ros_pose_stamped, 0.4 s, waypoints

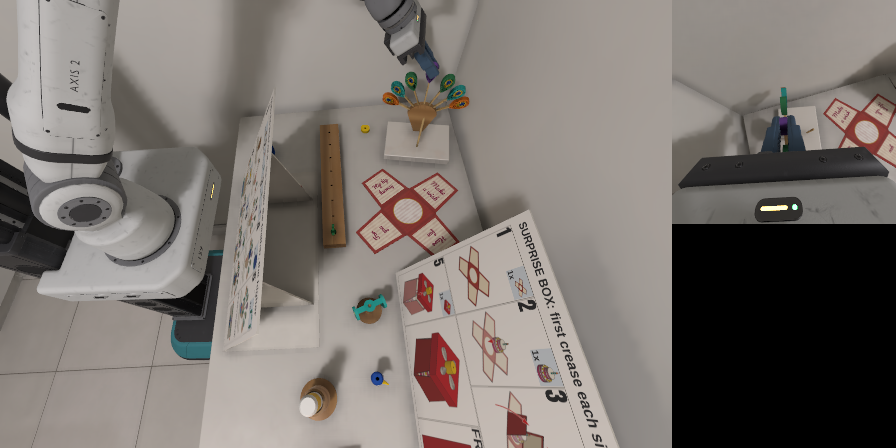R 681 292 198, 61 -11 -79, -18 -98 0, 9. Camera 504 -273 636, -6 44 -90, 100 -1 -7
pose: {position: {x: 0.6807, y: 0.2917, z: 0.1976}, orientation: {x: 0.942, y: -0.083, z: 0.324, w: 0.030}}
gripper: {position: 0.0089}

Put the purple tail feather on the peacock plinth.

pose: {position: {x: 0.6810, y: 0.2917, z: 0.1863}, orientation: {x: 0.942, y: -0.083, z: 0.324, w: 0.030}}
gripper: {position: 0.0062}
